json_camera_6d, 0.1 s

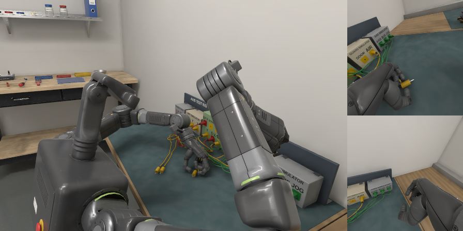R 219 73 559, 13 66 74, 95 13 -28, 13, tips 17 27 106, 18 67 108, 6 44 75, -10 40 67, -21 39 60. L 82 233 884, -18 98 1, -90 -17 40, 14, tips 17 -27 107, 18 -67 108, 6 -44 74, -10 -40 66, -22 -39 59. Base. Camera 531, 2 -94 -35
{"right": {"position": [0.219, 0.073, 0.559], "rotation": [0.288, -0.735, 0.614, 0.949, 0.134, -0.284], "gripper": 0.013, "thumb": [0.017, 0.027, 0.106], "index": [0.018, 0.067, 0.108], "middle": [0.006, 0.044, 0.075], "ring": [-0.010, 0.040, 0.067], "little": [-0.021, 0.039, 0.060]}, "left": {"position": [0.082, 0.233, 0.884], "rotation": [-0.394, -0.064, -0.917, -0.902, -0.167, 0.399], "gripper": 0.014, "thumb": [0.017, -0.027, 0.107], "index": [0.018, -0.067, 0.108], "middle": [0.006, -0.044, 0.074], "ring": [-0.010, -0.040, 0.066], "little": [-0.022, -0.039, 0.059]}, "base": [0.000, 0.000, 0.000]}

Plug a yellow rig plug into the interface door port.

{"right": {"position": [0.218, 0.073, 0.559], "rotation": [0.287, -0.734, 0.615, 0.949, 0.133, -0.285], "gripper": 0.014, "thumb": [0.017, 0.027, 0.106], "index": [0.017, 0.067, 0.108], "middle": [0.006, 0.044, 0.074], "ring": [-0.010, 0.040, 0.066], "little": [-0.021, 0.039, 0.060]}, "left": {"position": [0.078, 0.240, 0.887], "rotation": [-0.394, -0.065, -0.917, -0.901, -0.168, 0.399], "gripper": 0.014, "thumb": [0.017, -0.027, 0.107], "index": [0.018, -0.068, 0.108], "middle": [0.006, -0.044, 0.074], "ring": [-0.010, -0.041, 0.066], "little": [-0.021, -0.039, 0.060]}, "base": [0.000, 0.000, 0.000]}
